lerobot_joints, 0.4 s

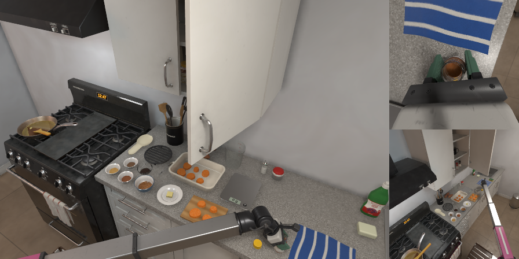R joints 50 99 345 382 -13 -63 -159, 783 -1067 65, 22 -58 -79, -93 -36 0, 43. Camera 63 -1042 1098, 70 41 -58, 50 -86 0
{"j1.pos": 50.1, "j2.pos": 99.1, "j3.pos": 344.6, "j4.pos": 381.9, "j5.pos": -12.9, "j6.pos": -62.9, "j7.pos": -159.1, "grip.pos": 45}

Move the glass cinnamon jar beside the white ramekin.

{"j1.pos": 50.1, "j2.pos": 99.8, "j3.pos": 346.2, "j4.pos": 383.4, "j5.pos": -12.7, "j6.pos": -63.5, "j7.pos": -159.3, "grip.pos": 35}
